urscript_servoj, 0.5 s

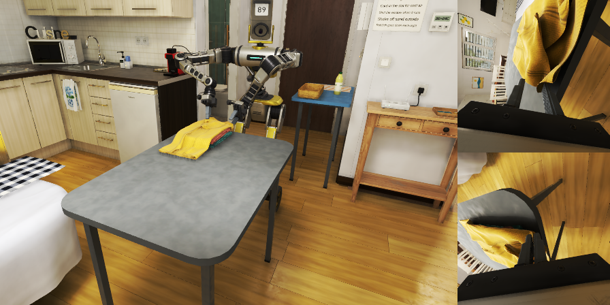R joints 81 57 -110 126 -141 57 -2, 416 -175 56, 47 16 -87, -88 5 -47, 4. L joints 91 -10 -142 108 -161 92 61, 435 -15 59, 92 -7 -39, -40 -4 -92, 36. Torso joints 401. Base. Camera 1824 560 545, -84 -36 -41, -40 92 2
servoj([1.4060, 0.9932, -1.9245, 2.2014, -2.4645, 0.9896, -0.0342]) # right
rq_move(246) # right
servoj([1.5893, -0.1778, -2.4795, 1.8890, -2.8159, 1.6002, 1.0628]) # left
rq_move(171) # left
set_torso([0.401])
set_base([0.000, 0.000, 0.0000])

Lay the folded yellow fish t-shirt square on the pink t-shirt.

rq_move(242) # right
servoj([1.5962, -0.1776, -2.4762, 1.9258, -2.8176, 1.6253, 1.0678]) # left
rq_move(180) # left
